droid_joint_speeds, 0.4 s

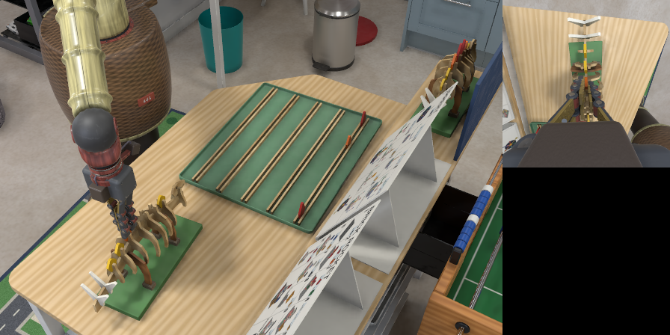R joints 31 45 20 56 1 59 38, 682 -384 206, 0 1 -100, -94 -35 0, 5. Torso joints 294. Base. Camera 1472 -710 1171, -53 47 -71, 69 72 -3

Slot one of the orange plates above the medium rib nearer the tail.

[0.00, 0.01, 0.00, -0.01, 0.00, 0.00, 0.00, 1.00, 0.000, 0.000, 0.000, 0.000]
